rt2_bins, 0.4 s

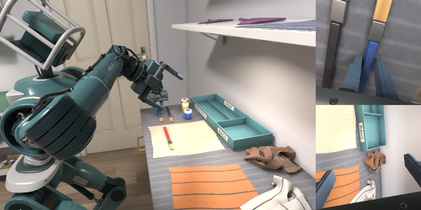R 452 -138 271, 74 20 -64, 62 16 77, 110. L 454 266 15, 1 0 -100, -100 -1 -1, 21. Base. Camera 345 -774 498, 9 92 -39, 99 -13 -7

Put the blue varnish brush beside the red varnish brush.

0 128 128 128 128 128 128 0 128 128 128 128 128 128 229 128 128 128
